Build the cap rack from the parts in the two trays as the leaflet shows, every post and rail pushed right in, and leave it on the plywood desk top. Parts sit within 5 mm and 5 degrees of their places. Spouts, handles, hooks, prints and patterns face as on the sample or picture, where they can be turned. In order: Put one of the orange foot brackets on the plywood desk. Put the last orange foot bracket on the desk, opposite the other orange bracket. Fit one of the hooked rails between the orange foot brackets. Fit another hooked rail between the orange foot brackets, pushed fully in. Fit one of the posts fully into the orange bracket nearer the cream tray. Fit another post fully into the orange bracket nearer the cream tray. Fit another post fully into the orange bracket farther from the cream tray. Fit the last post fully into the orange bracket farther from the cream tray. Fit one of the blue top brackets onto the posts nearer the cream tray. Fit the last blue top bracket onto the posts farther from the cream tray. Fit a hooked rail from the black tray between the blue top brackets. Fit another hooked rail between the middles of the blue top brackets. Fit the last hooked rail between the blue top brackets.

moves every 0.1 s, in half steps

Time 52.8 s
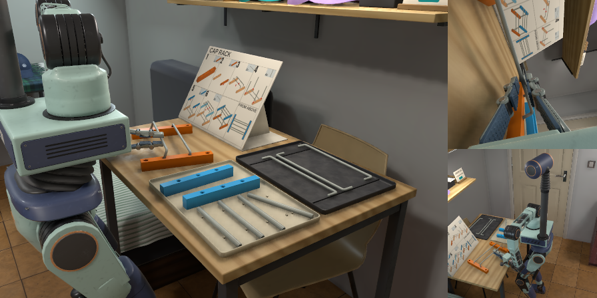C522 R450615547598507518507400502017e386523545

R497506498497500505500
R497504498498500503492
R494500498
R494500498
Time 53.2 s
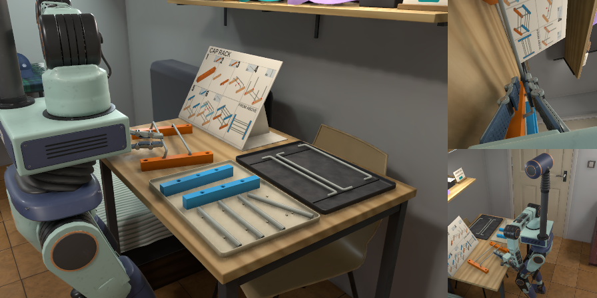C522 R450615546598509518508400503011e386521545

R492506497
R491508499499500504500
R491508499
R494508498
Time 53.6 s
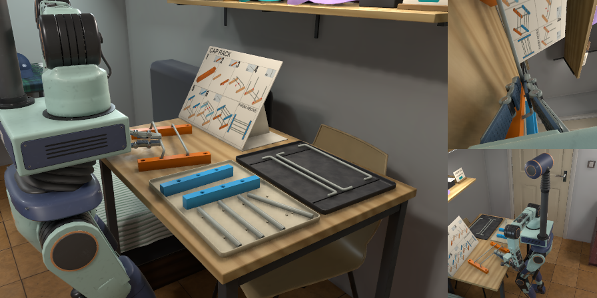C522 R449615546598509518509400503009e386521544

hold
hold
R498504499499500502504
R500502500498500503500
R503500499497500508500
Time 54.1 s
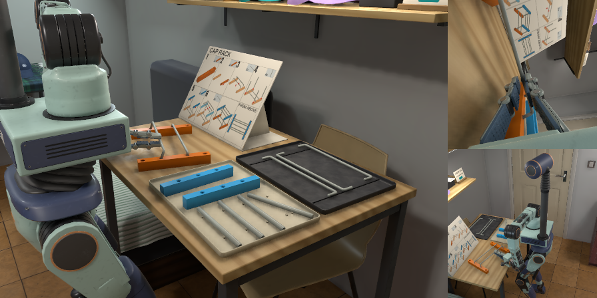C522 R449615546598510518510401504014e386521544

R504496501495500514500
R506496502495500518500
R505496503494500520500
R503498502494500520500
